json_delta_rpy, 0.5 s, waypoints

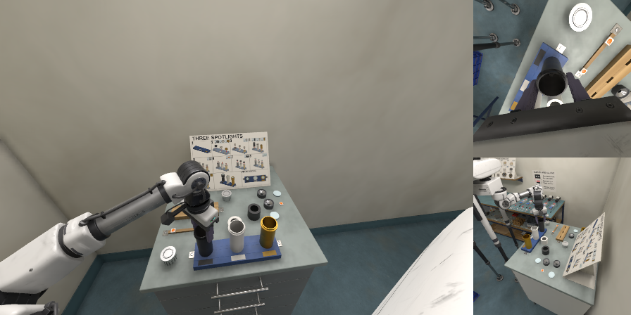R 575 -103 1021, 1 0 -100, 92 38 1, 56. Base. Camera 249 -44 1486, 75 -42 -51, -49 -87 0

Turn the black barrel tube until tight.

{"arm": {"position": {"x": -0.8, "y": 0.5, "z": 0.0}, "rotation": {"roll": 0.2, "pitch": 0.4, "yaw": 0.0}, "grip": 0.61}}
